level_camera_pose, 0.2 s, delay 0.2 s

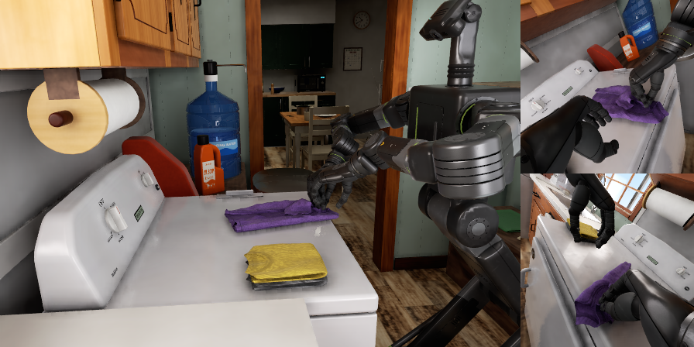R 186 422 1142, -10 96 -25, -76 -23 -60, 0, tips 14 44 124, 22 51 126, 2 49 126, -13 47 122, -28 49 110. L 185 359 1009, -10 97 24, 83 21 -51, 34, tips 15 -22 124, 21 -72 126, 4 -72 125, -13 -72 122, -27 -74 109. Base. Camera 1353, -1 26 96, 100 2 0
R546605535490596475424477440000t500500500i500500500m500500500r500500500l500500500 L546590502490597524583521449034t500500500i500500500m500500500r500500500l500500500 B500500500

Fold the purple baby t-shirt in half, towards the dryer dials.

R546607535490596475423477440000t506536480i496478489m503489494l501500500 L546591503i501500500l500501500
